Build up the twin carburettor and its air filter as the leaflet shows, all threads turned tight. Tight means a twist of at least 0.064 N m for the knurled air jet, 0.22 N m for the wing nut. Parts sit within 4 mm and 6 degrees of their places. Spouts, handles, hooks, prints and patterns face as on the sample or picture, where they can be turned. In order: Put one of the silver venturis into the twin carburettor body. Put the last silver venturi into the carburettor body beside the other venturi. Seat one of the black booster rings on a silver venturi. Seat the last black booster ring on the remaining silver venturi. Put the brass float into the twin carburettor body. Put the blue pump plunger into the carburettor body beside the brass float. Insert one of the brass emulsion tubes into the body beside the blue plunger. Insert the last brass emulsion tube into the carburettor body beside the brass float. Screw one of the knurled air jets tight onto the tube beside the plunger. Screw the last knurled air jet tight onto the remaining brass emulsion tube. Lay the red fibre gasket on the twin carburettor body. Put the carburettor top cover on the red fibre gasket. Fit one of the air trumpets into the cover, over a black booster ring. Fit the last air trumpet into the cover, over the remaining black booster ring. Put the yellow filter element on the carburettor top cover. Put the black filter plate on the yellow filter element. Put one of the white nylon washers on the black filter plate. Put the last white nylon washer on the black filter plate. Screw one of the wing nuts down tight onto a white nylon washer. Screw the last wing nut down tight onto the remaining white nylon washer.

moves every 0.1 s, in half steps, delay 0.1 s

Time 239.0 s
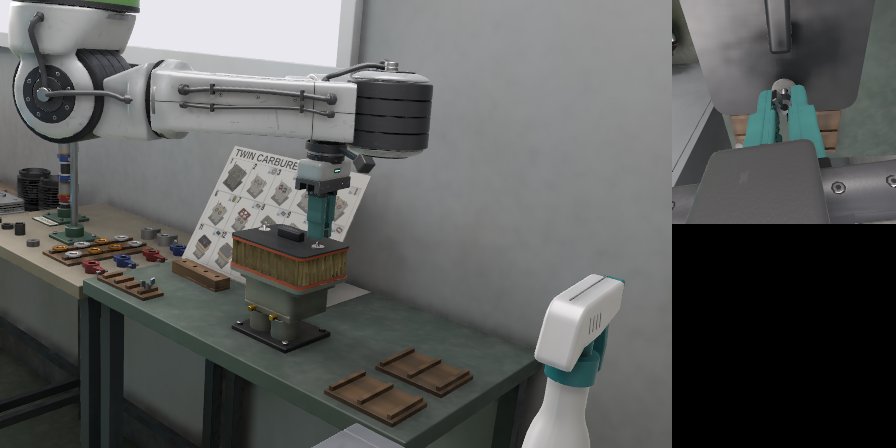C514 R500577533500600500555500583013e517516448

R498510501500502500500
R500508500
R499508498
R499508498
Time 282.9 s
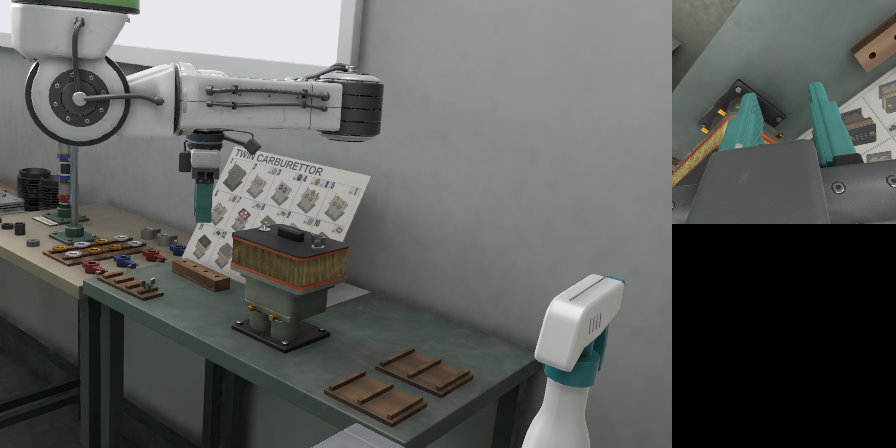C514 R441584563500600499466501594040e503522508

R421568542503460501500
R420570540502468499500e443538566
R427572535502482499500e439538561
R437574532500492500500e445546547
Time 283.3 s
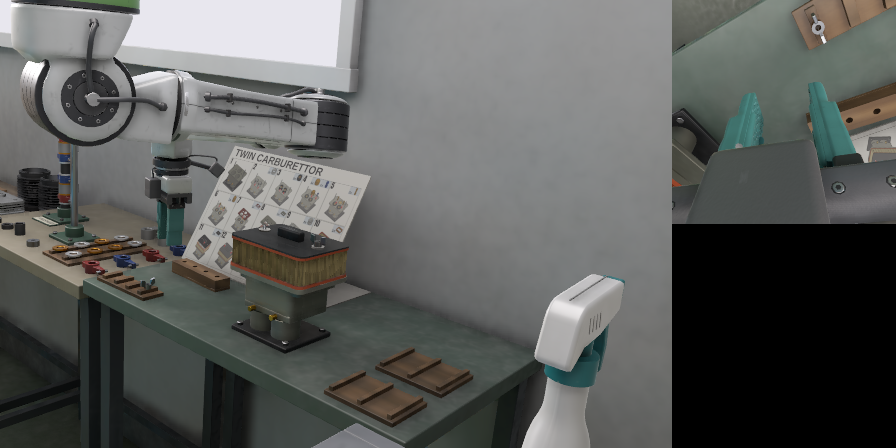C514 R426597571500600500444500583040e494529520

R462570520e462544527
R484558509e482534508
R496534501503502501500e494520500
R498514501
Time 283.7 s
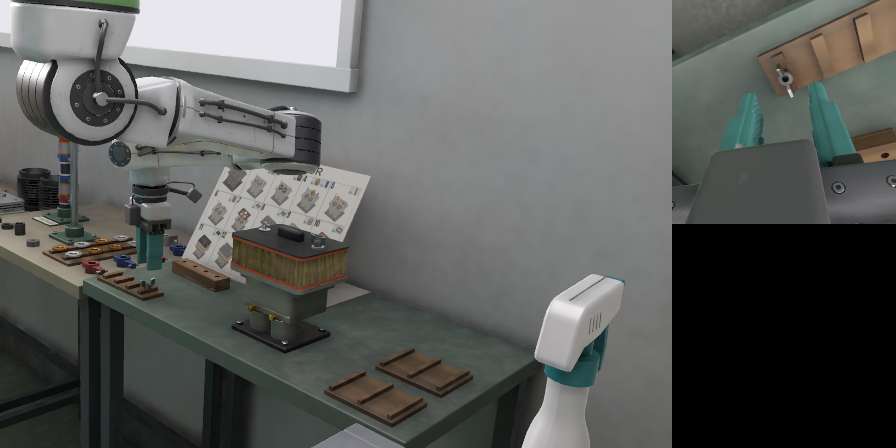C514 R417612576501600499440501580040e485538526

hold
hold
hold
R502516499500500500484
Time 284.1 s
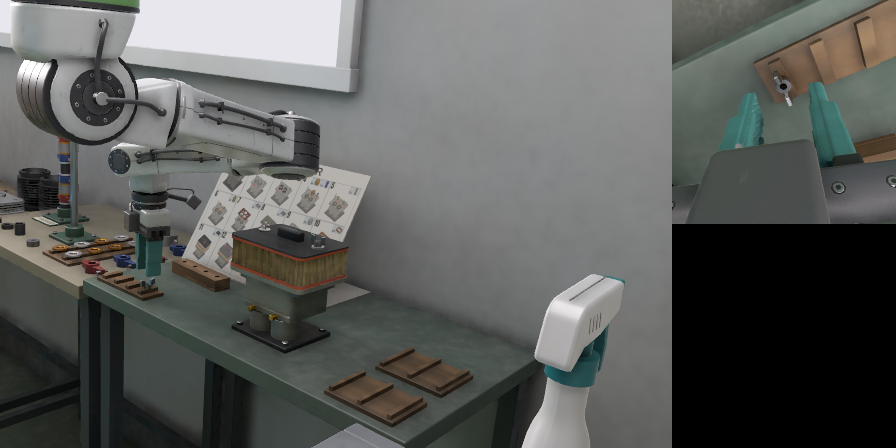C514 R416614576500600500441500581040e485539526

R501532497
R499536498
R498528501
R500520500
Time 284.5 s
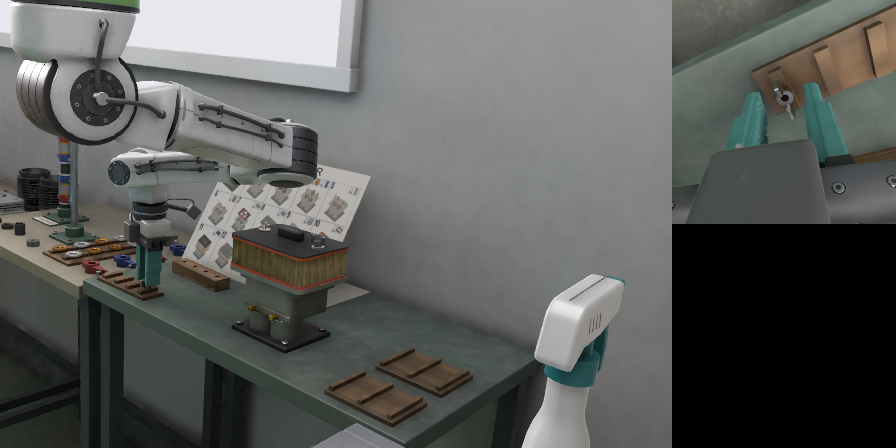C514 R417620576500600500441500581028e484542526

R500510500
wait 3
R500498500500500500484
hold
hold
